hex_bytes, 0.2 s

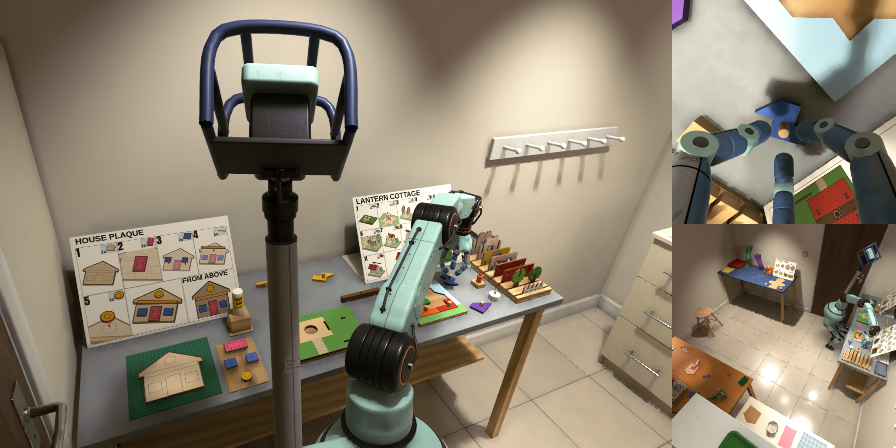R 458 838 1268, -1 100 -1, -65 0 76, 26, tips 0 -21 146, 18 10 146, -18 11 147. Base. Camera 893, 3 47 88, 100 -6 0

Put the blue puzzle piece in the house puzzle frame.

7D18078128077FD7E3D0B800800800800800800800800800800800800
